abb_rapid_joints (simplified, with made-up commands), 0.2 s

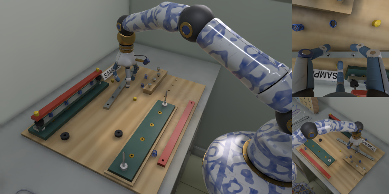R joints 15 62 -11 52 10 67 -93, 650 -206 42, 0 0 -100, 36 93 0, 59, tips 0 -38 147, 33 19 147, -32 19 147. Torso joints 544. Base. Camera 246 485 564, 32 -73 -61, -89 -44 6
MoveAbsJ [14.6,62.4,-10.9,51.6,10.4,66.8,-92.9], v10, fine, tool0;
g_MoveTo 59.2;
Set_thumb [0.0,-37.7,146.8];
Set_index [32.9,18.7,146.8];
Set_middle [-32.3,18.6,147.0];
Set_torso [544.4];
Set_base [0.0,0.0,0.0];

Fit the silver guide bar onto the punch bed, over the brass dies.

MoveAbsJ [14.3,63.3,-11.1,52.7,10.8,64.8,-93.2], v80, fine, tool0;
g_MoveTo 59.3;
Set_thumb [0.0,-37.4,146.8];
Set_index [33.5,19.3,146.7];
Set_middle [-32.0,18.6,147.0];
